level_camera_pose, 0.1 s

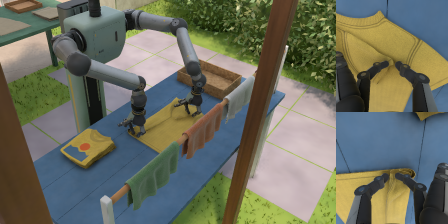R -133 1101 1243, -10 99 7, -79 -12 61, 13, tips 0 -16 145, 23 99 133, 0 14 146, -23 102 129. L 166 1101 1426, -10 99 8, 79 13 -60, 13, tips 0 16 145, 23 -103 129, 0 -15 146, -23 -99 133. Base. Camera 1908, 2 61 79, 100 -3 0
R467775561490599507421488561013t500500500i500500500m500500500r500500500 L542775606490599508579513440013t500500500i500500500m500500500r500500500 B500500500

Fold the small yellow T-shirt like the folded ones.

R467775560492599506421490561018t500496500i500504496m500504500 L542775606491599508579512440019t500504500m500496500r500496496
